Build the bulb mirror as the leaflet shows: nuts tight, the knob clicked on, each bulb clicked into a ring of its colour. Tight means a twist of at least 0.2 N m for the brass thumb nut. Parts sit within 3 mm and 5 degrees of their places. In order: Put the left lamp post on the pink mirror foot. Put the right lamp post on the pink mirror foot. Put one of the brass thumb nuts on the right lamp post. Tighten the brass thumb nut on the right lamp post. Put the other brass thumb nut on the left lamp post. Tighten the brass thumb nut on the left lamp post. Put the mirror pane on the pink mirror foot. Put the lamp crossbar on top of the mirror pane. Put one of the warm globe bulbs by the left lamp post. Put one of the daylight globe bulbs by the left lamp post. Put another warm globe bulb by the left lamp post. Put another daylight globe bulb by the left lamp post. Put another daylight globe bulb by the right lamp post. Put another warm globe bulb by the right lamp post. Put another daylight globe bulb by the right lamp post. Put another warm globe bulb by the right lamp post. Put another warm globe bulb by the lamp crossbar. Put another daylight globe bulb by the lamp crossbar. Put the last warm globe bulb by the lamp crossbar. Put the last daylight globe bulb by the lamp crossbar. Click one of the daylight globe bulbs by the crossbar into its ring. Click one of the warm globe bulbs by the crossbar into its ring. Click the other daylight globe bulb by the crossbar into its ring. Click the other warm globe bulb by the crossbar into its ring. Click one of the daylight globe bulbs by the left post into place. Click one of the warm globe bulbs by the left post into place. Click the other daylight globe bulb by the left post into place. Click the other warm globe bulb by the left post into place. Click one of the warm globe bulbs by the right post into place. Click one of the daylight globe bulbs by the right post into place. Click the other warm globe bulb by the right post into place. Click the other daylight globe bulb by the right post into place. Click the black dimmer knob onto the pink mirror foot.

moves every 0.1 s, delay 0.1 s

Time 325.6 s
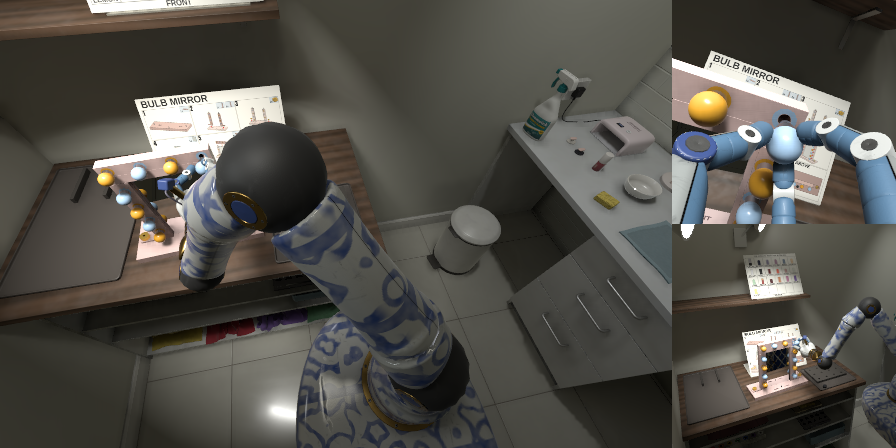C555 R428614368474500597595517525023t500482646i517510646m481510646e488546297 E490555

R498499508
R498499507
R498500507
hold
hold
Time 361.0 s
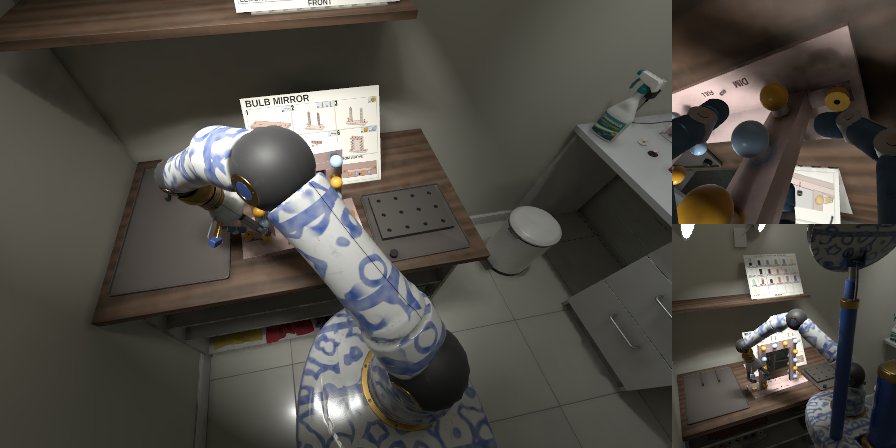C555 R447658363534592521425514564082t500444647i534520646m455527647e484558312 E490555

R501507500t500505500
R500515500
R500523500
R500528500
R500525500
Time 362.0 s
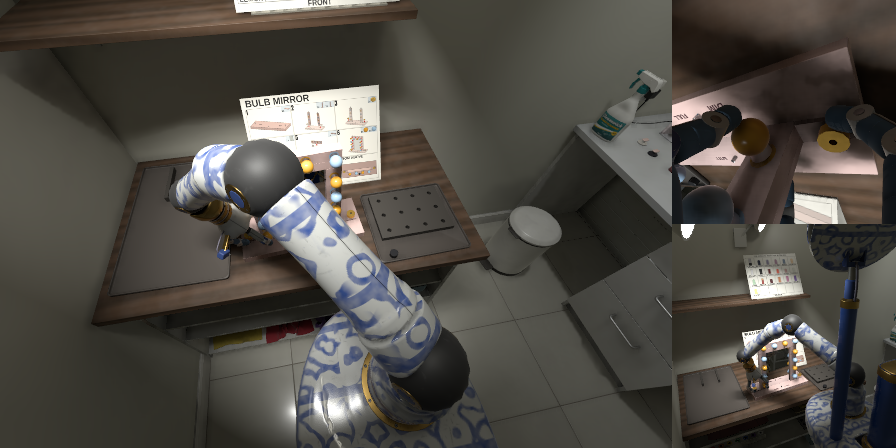C555 R447672363535592521425514565070t500456647i537521647m463522647e480565314 E490555

Rt500505499i495497499m506496499
Rt500517495i484491493m519488493
Rt500531489i472484484m532480484
Rt500537485i467481478m540475476
Ri478487486
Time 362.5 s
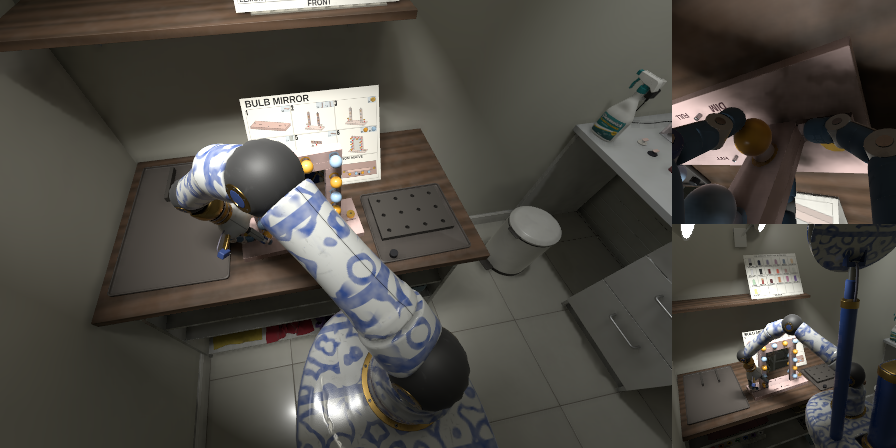C555 R448672363535591521425514565050t500460646i517510641m467521646e480564315 E490555

Rt500537486i489494495m539470475
Ri500500504m538468475
Rt500535486i502501505
Ri501501502m538467474
Ri499500500
Ri499499498m537467474
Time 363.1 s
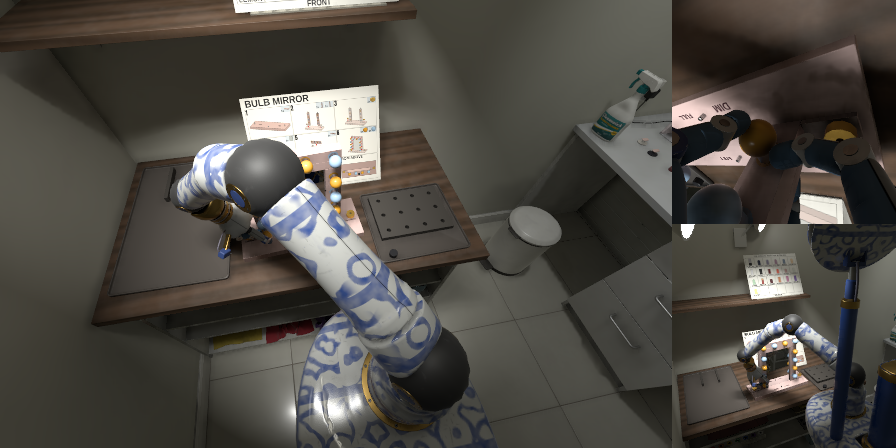C555 R448672363535591520426514566037t500462646i497498632m470524646e480565315 E490555

Ri499499499m537466474
hold
Rt500526491m529474484
Rt500508498m509492498
Rt500499500i501501500m500501500
Rt500499500i502501501m499501500
Rt500499500i503502501
Ri503502501m499501500
Rt500496500i514508507m494501500
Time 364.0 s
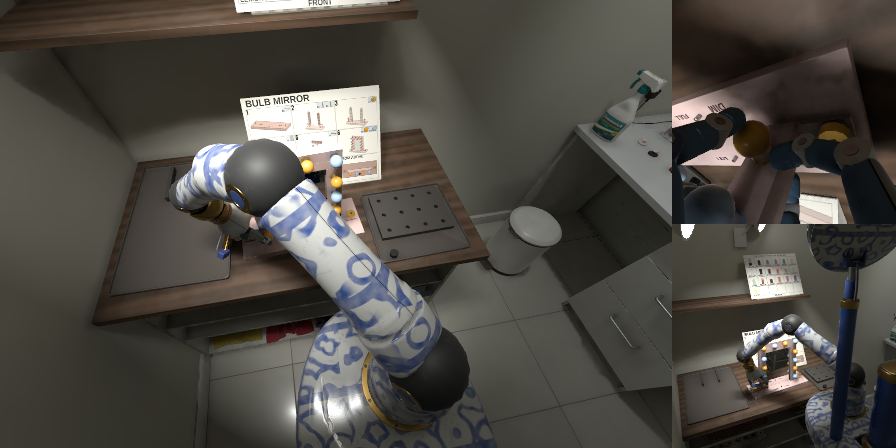C555 R447672363535592521425514565041t500458646i498499631m468525647e480564315 E490555

Rt500489500i529517512m487503500
Rt500484500i538522513m487503500
Rt500490500i532518509m492501500
Rt500498500i521512504m498499500
Rt500504500m501498500
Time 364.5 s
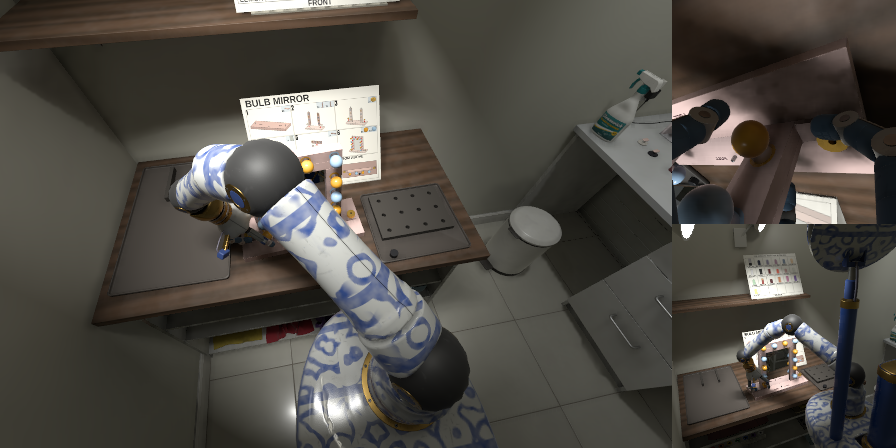C555 R447672363534592521425514564081t500444647i532519645m456527647e480564314 E490555

R500495500t500506500i505503500
R500489500t500504500
R500479500
R501469500
R501461500
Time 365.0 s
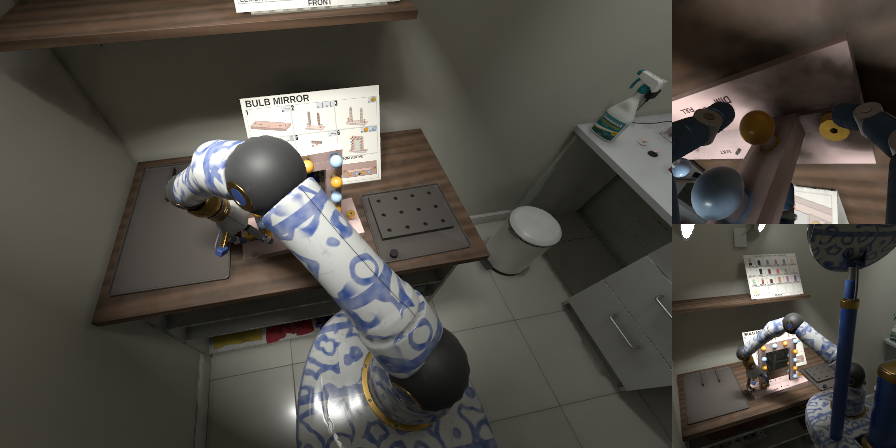C555 R447667363534592521425514564084t500450647i543525646m456526647e481562313 E490555

R501458500
R500456500
R501455499
R501455499
R501455500
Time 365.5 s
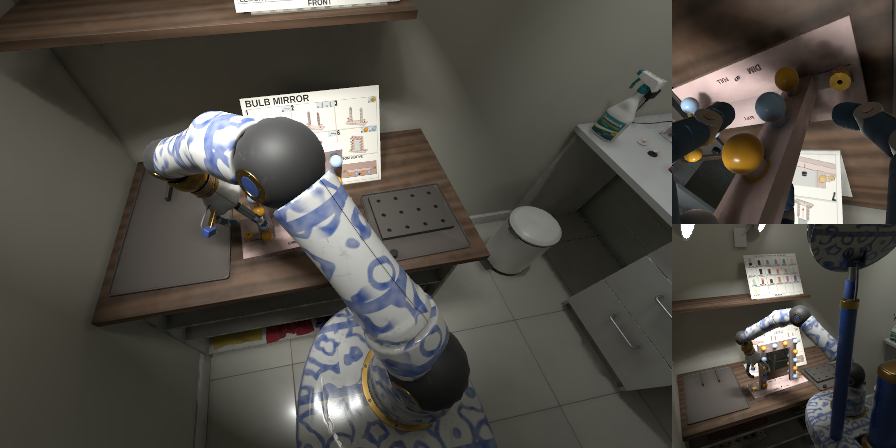C555 R447645363534592521425513564084t500450647i543525646m456526647e488552309 E490555

R500456500
R500456500
R501456500
R501456500
R501456503500501501500
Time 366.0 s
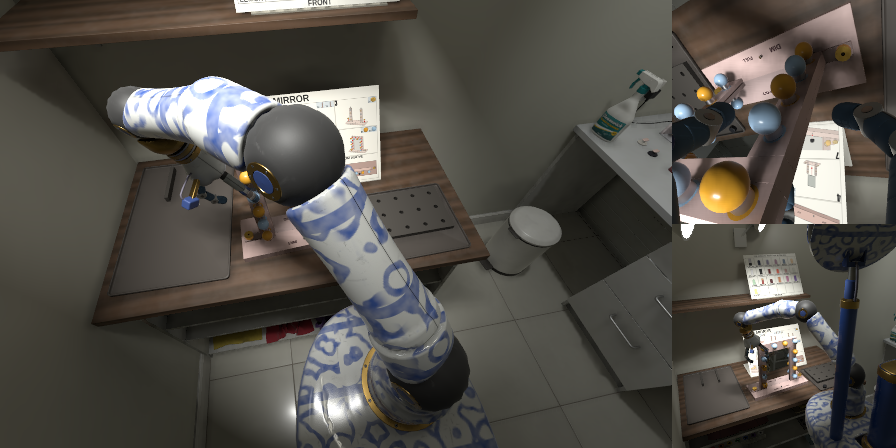C555 R447621363534592521425513564084t500450647i543525646m456526647e492547305 E490555

R502458507499502503500i501501500
R505461516496503509500t500494500i506503500m495503500
R508467527493504515500t500492500i507504500m493503500
R513474536491506521500m494503500
R518481541490507525500
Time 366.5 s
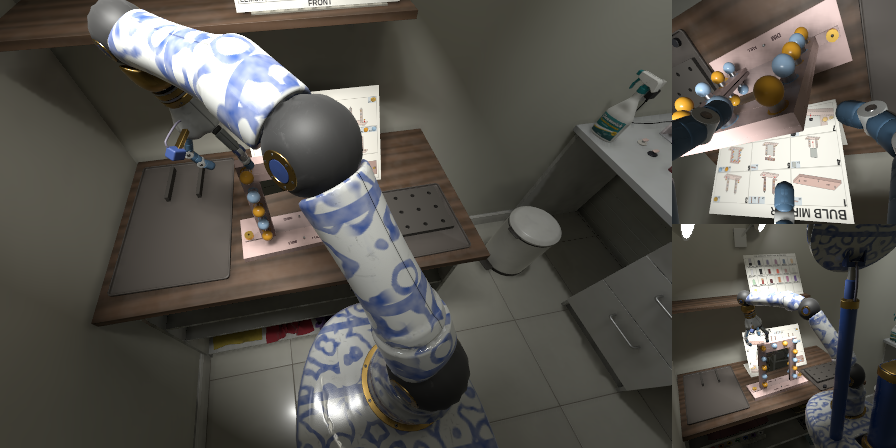C555 R449600369522596514426507567092t500445647i547527646m453527647e497545308 E490555

R526489538488508526500
R533496534487509527500
R542502528486509526500
R551507522485509525500
R559510515485510525500
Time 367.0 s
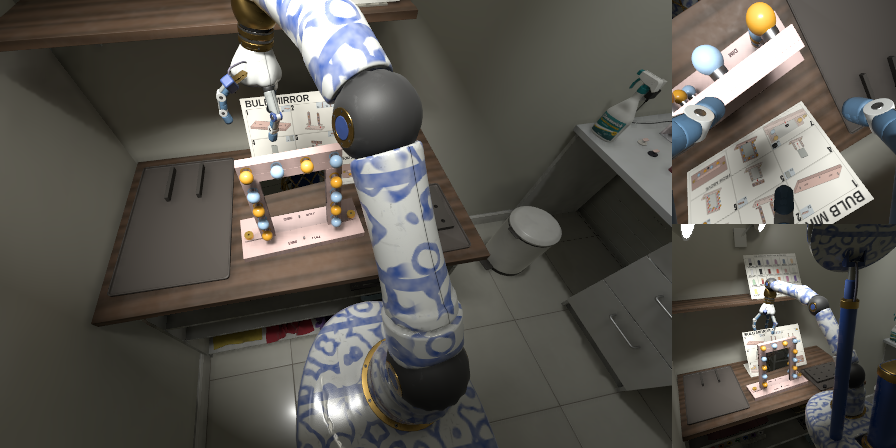C555 R463595387476597492438491578099t500442647i550529646m450529647e515547321 E490555

R564510511484510525500
R564508507484510524500
R562509504484510524500
R555513500484509525500
R547519497485507526500
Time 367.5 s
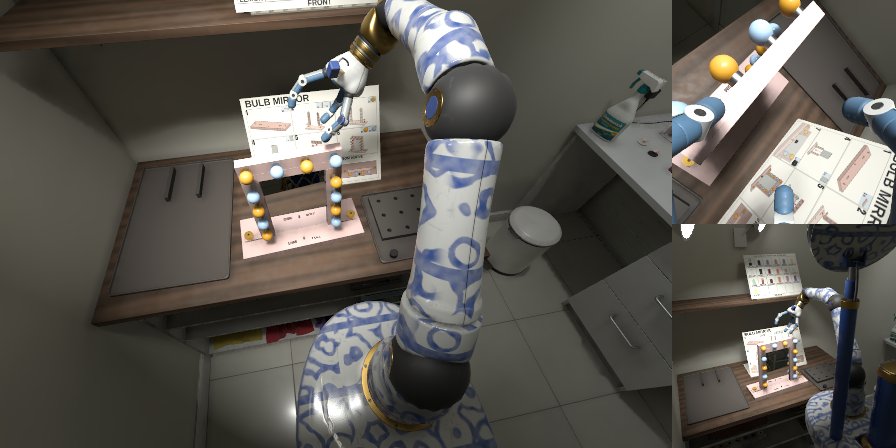C555 R494599392434571476458492591099t500442647i550529646m450529647e542549325 E490555

R537529494486506527500
R527540490487505527500
R518549487489504527500
R511554486490503525500
R507548487492502520500
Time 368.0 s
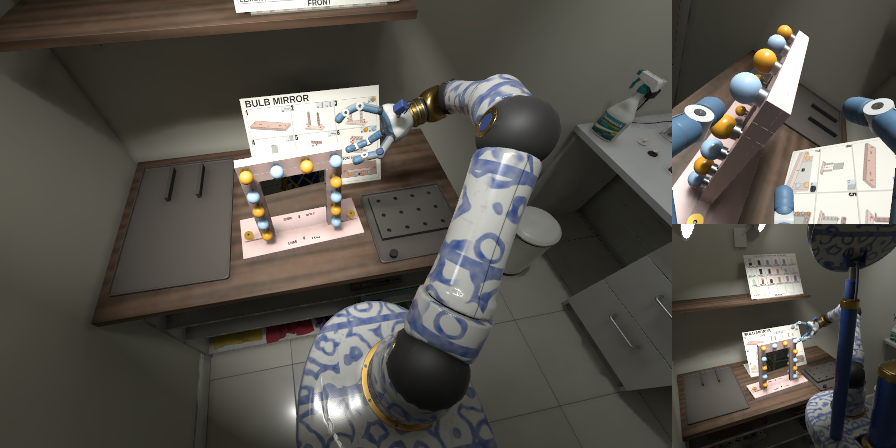C555 R511615388407524473472497596099t500442647i550529646m450529647e563563332 E490555

R504535491495502513500
R501520494497501507500
hold
hold
hold
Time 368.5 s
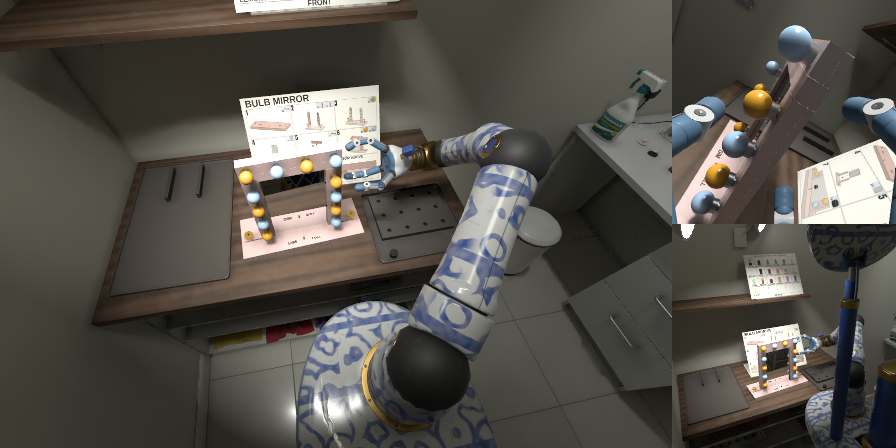C555 R513630383403499475475500597099t500442647i550529646m450529647e572577337 E490555

R499500500
R494500498
R487500496
R480500494
R477500493
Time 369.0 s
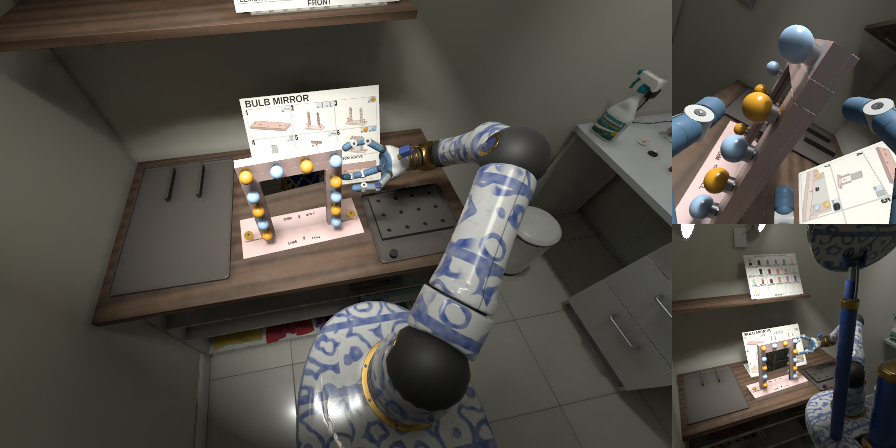C555 R510630383403500475475500597099t500442647i550529646m450529647e571576337 E490555

R481500494
R488500496t500505500i497498500m502499500
R494500498t500510500i492496500m507496500
Rt500513500i489494500m510494500
R500499500i489494500m510494500
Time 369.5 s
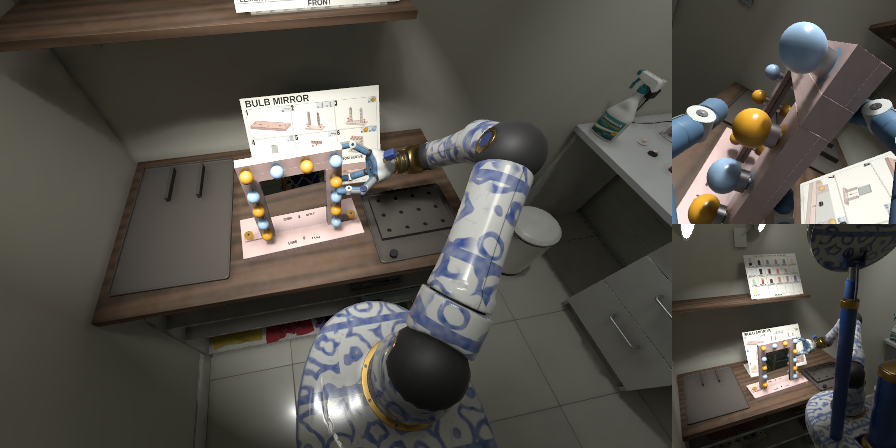C555 R502630380403500475475500597093t500446647i547527646m452528647e568574337 E490555

Rt500502500i491494500m510494500
Rt500507499i491494499m509494499
Rt500521496i478485494m522486494
R501500499t500534490i465477485m535478485
R501500499t500537487i465475482m535475482
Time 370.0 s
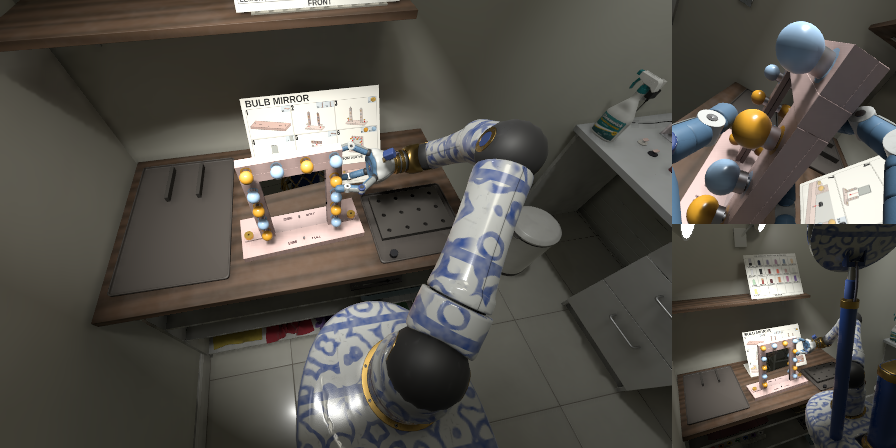C555 R502630380403500475475500597072t500452647i535523646m464523646e568574337 E490555

Rt500543484i468472481m531472482
Rt500539487i474472484m517473488
R502500499t500506501i512502504m488502504
Rt500507500i516503504m485503504
R502500498t500509500i518502504m483502504
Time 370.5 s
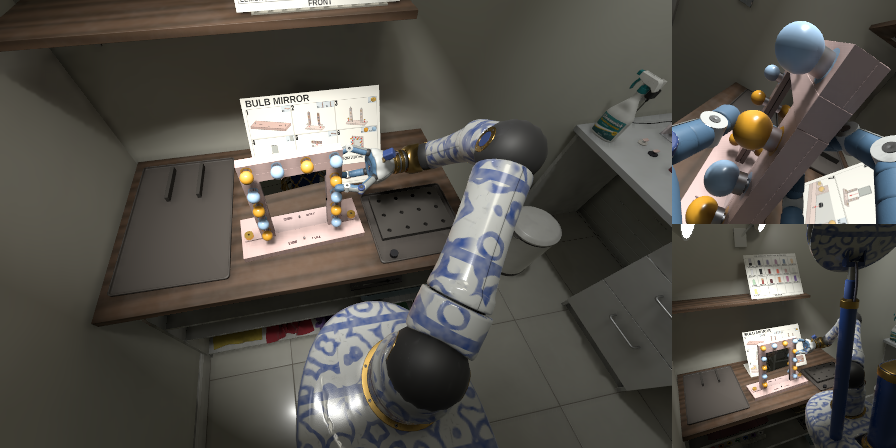C555 R502630380403500475475500597056t500454646i521523644m478523644e568574337 E490555

Rt500510499i515499502m486500502
Rt500510499i511496501m490496501
Rt500504499i513496499m488496499
Rt500497500i517498499m484498499
Rt500490499i521500497m479500497
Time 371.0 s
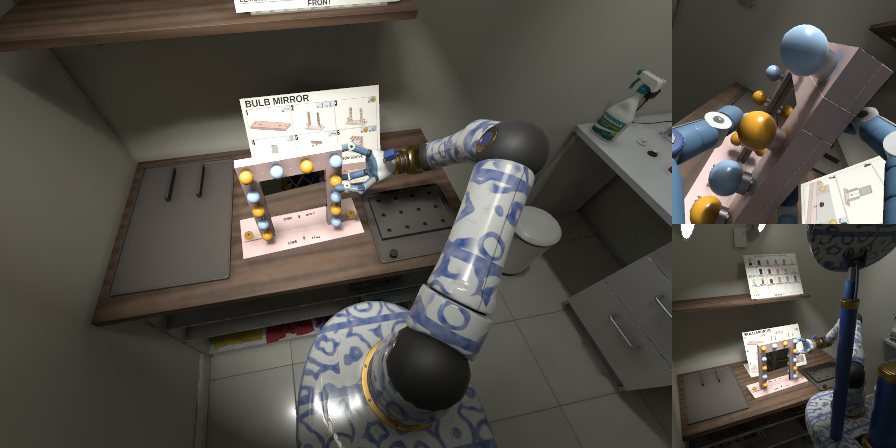C555 R502630380403500475475500597077t500456647i540526648m460527648e568573337 E490555

R500500501t500487499i519502497m481502497
R500500501t500488499i513503497m486502497
Rt500494500i502503500m498502500
Ri491502502m508502502
Ri488501502m511501502
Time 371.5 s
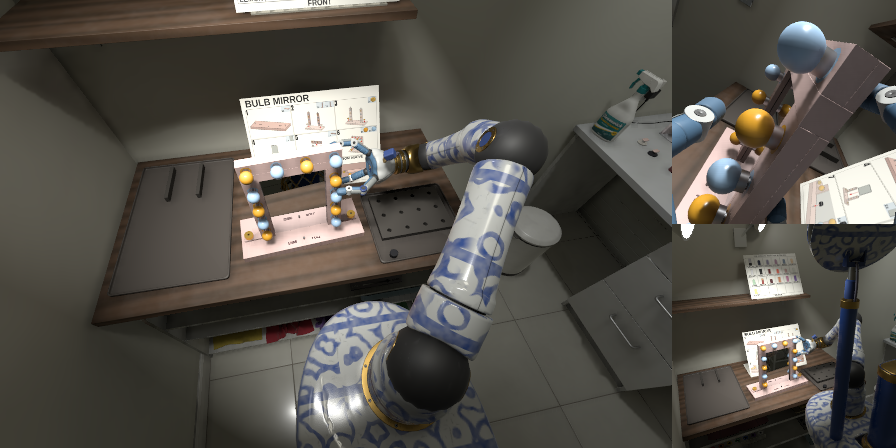C555 R502630380403500475475500597114t500442646i563528644m438528644e568574337 E490555

Rm509500501
hold
hold
R499507500
R499515500
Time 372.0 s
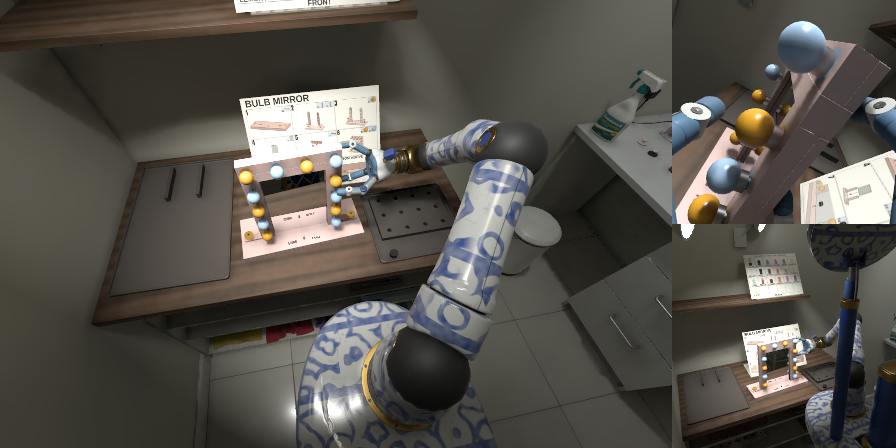C555 R502630380403500475475500597101t500442647i551529646m449529646e568574337 E490555

R500523501500501500500
R500527500
R500526499
R499519500i497498500m504499500
R500510500t500506500i492496500m508496500
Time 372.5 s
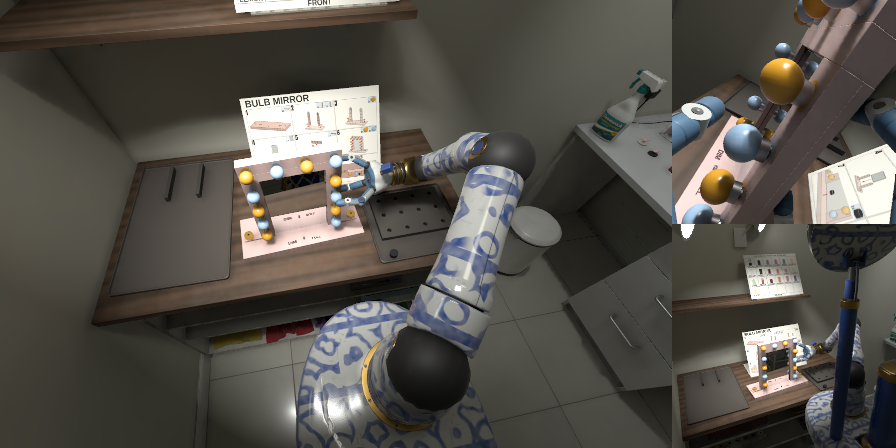C555 R502641380403500476476500597101t500442647i551529646m449529646e569582340 E490555

R500503500t500510500i489494500m512494500
Rt500510500i489494500m511494500
Rt500507500i490494500m510494500
R500500499t500493500i496497500m499500500
Rt500493500i496497500
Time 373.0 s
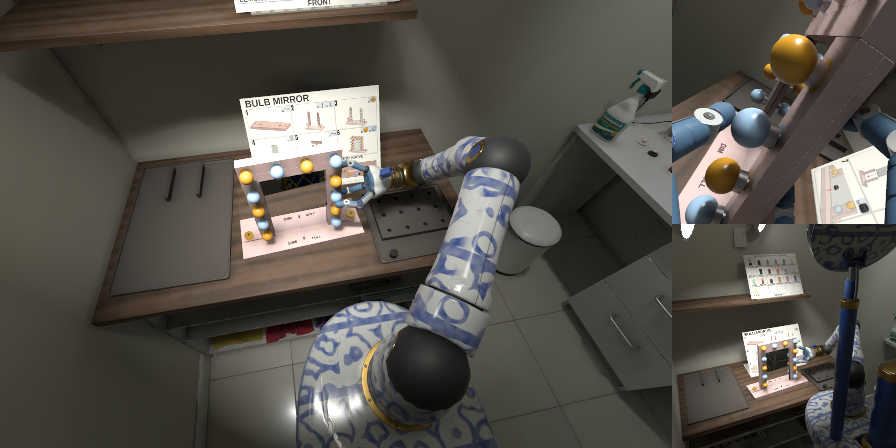C555 R501644380403500476476500597079t500450647i540524647m461524646e569584341 E490555

Ri496497500m497501500
hold
Ri496496500
Rt500501500i500498500m500499500
R500500498t500511499i489492497m512492498
Rt500524497i474483491m527483493
Rt500535492i460475480m540476482
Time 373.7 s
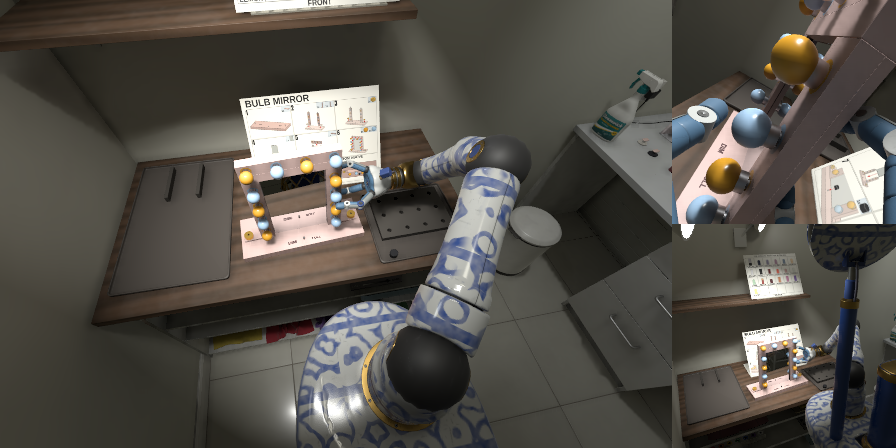C555 R501644380403500476476500597081t500446647i538524647m460524646e569584341 E490555

R501499498t500532491i463474479m537475481
Rt500540486i468471479m532473480
Rt500528493i481481490m519482490
Rt500510499i497494499m503495499
R502500498t500499500i505500501m494500501
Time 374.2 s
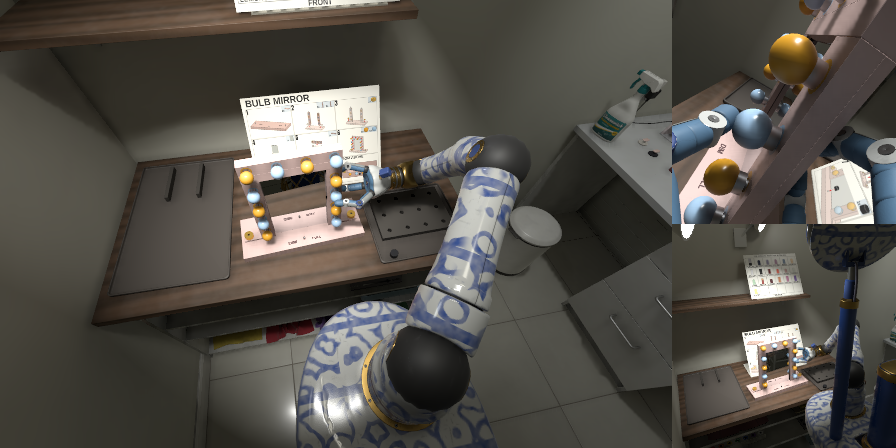C555 R501644380403500475475500597050t500454646i515522642m485521642e569584341 E490555

R501500499t500498500i506500501m493500501
R501500500t500497500i506500501m493500501
Rt500497500i506500501m494500501
Rt500494500i510502501m490502501
R500499500t500490500i525506502m478508502
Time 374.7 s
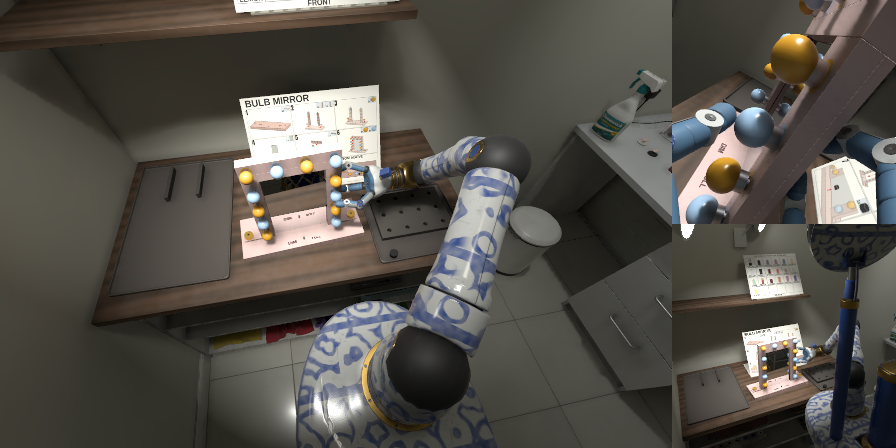C555 R501644380403500476476500597060t500451646i520525643m478524643e569584341 E490555

Rt500487500i533510502m470511502
Rt500492500i526505502m476504502
Rt500497500i512501501m489499501
R500500500t500502501i501497501
R500505500t500504501
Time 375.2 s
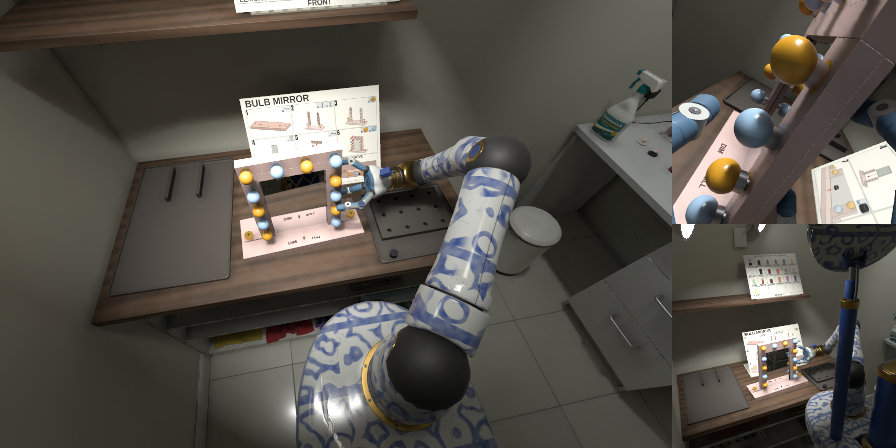C555 R501644380403500476476500597106t500438646i552531646m449531646e569584341 E490555

R500512500
R500521500t500502500
R500527500
R500526500
R500521500m501499501
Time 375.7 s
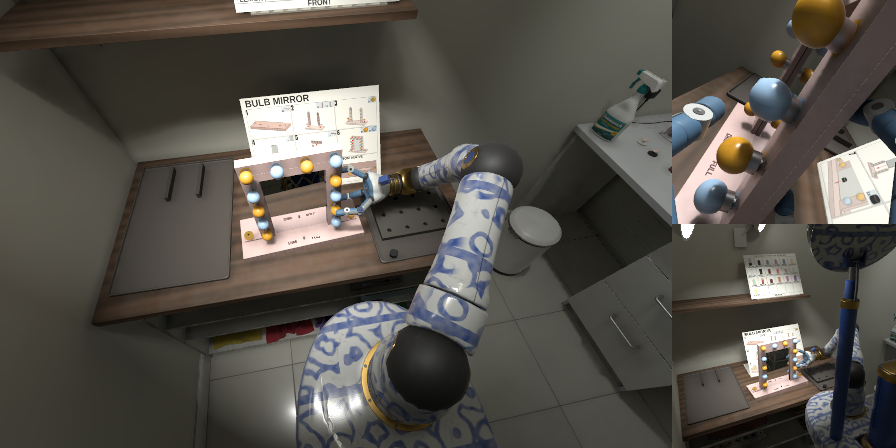C555 R501652380403500476476500597100t500442647i550529647m449530646e569590343 E490555

R500512500t500505500i495497500m506496501
R500505500t500511500i490494500m511494500
R500501499i490494500m510494500
Rt500508500i490494500m510494500
Rt500495500i499499500m501499500
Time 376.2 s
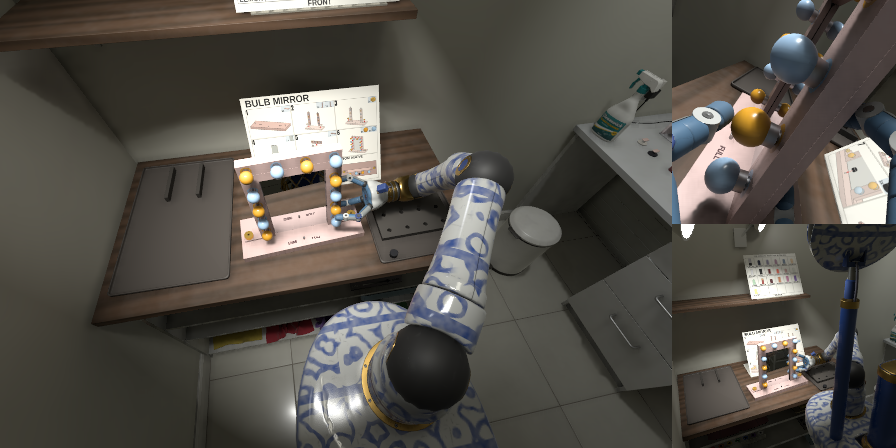C555 R501658380403500476476500597082t500450647i543525647m458525647e569595344 E490555

Rt500505499i488492498m512492498
Rt500519496i473483491m527483491
R501499499t500533491i459475480m541476480
Rt500533491i465476482m535476482
R501500498t500542486i471473483m529473482
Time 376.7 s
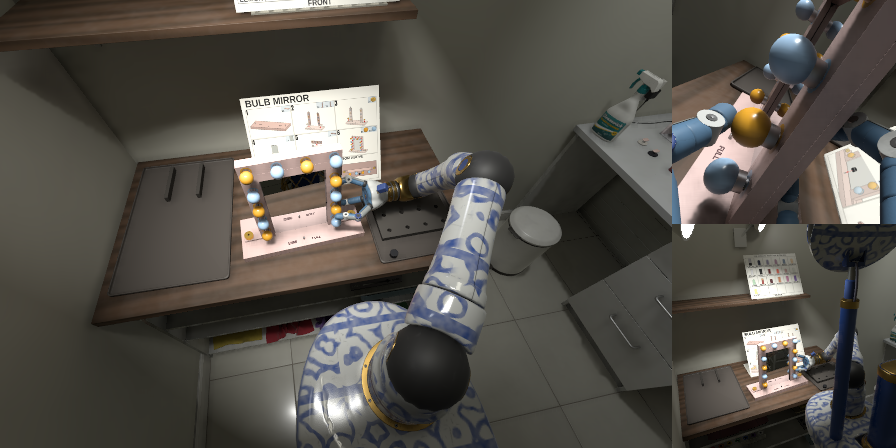C555 R501658380403500476476500597060t500452646i525522644m475521644e569595344 E490555

Rt500507500i515501505m485501505
Rt500509501i520502506m480502506
Rt500510500i523502505m477502505
Rt500511500i520499503m481500503
R500500499t500511499i514495501m487498501
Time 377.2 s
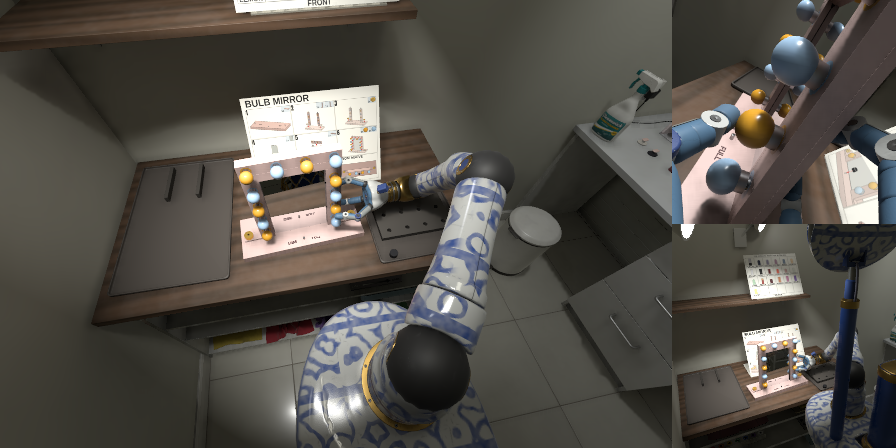C555 R502658380403500476476500597068t500454647i531525647m468525647e569595344 E490555

Rt500507499i513497499m488497499
Rt500500499i515498498m485498498
Rt500493499i519501497m481501497
R500500501t500489499i518503497m482503497
R500500501t500488499m487504497
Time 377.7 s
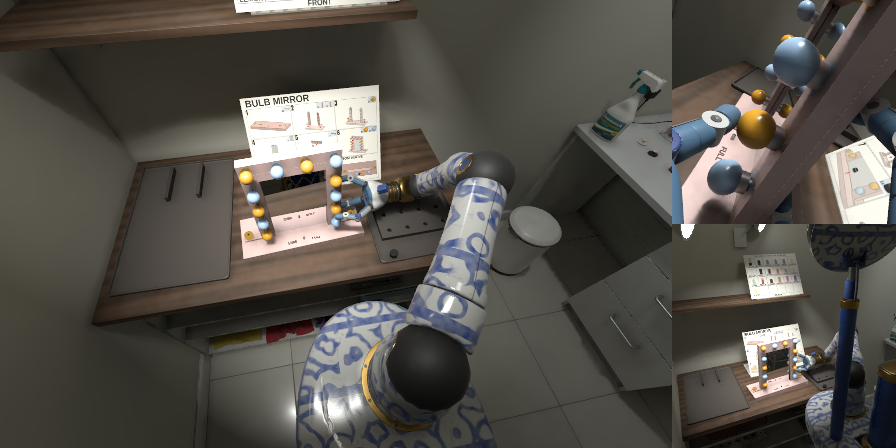C555 R502658380403500476476500597092t500453647i552526647m448526647e569595344 E490555

R500500501t500492500i501502500m501503500
Ri491501501m509501501
Ri489500502m511500502
R500499500i491500501m508499501
Rt500496500i498501501m501501501
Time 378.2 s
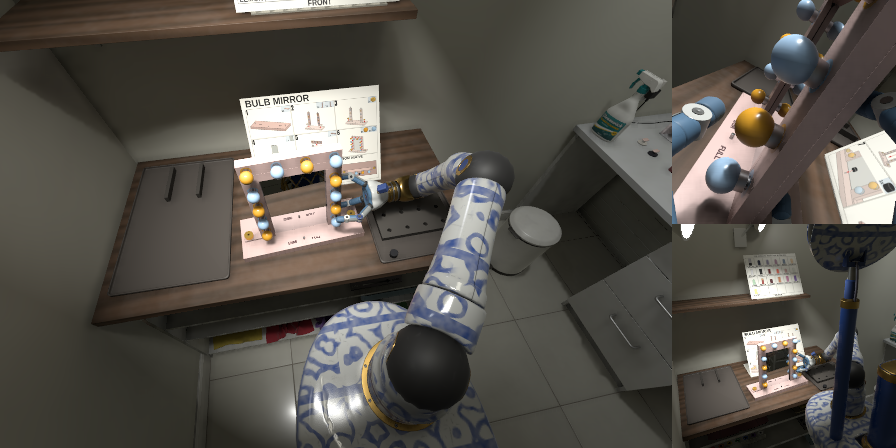C555 R502658380403500476476500597106t500442647i555530646m445530646e569595344 E490555

R499502501503500500500t500491500i506504501m494504501
R499505503507499500500t500486500i511507500m489507500
R498508505511499499500t500487500i511507500m489507500
R497510506514499499500
R497511507516499499500
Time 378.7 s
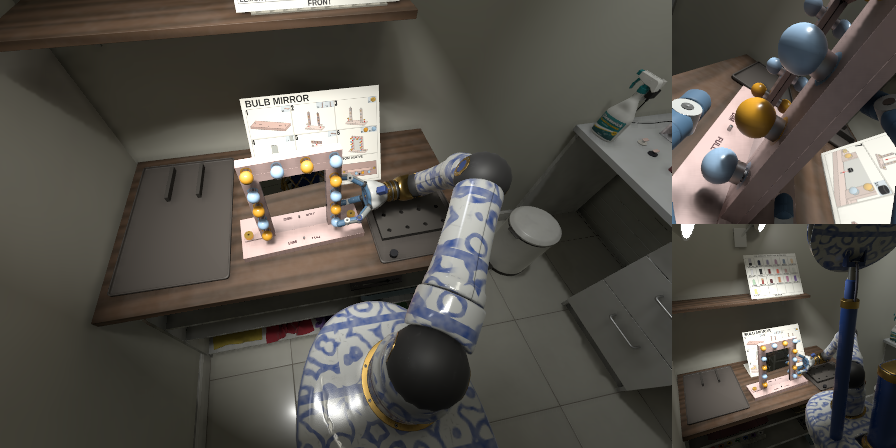C555 R501660381403503475475491596126t500429647i561535647m439535647e569596345 E490555

R497512507516499499500
R497511506514500499500
R498508504512500499500t500503500i499499500m501499500
R499505502507500499500t500510500i494497500m506497500
R500503501t500512500i490494500m510494500
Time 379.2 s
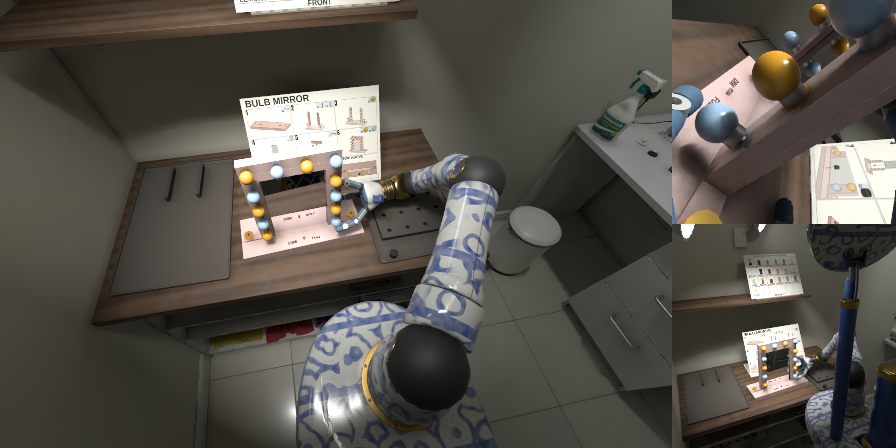C555 R500666384404511475473466590133t500426647i565537647m435537647e568599346 E490555

R500502500499500499500t500499500i490494500m510494500
R501501500498500499500i490494500m510494500
R501501500i490494500m510494500
R501501498498500500500i490494500m510494500
R500501498498501500500i490494500m510494500
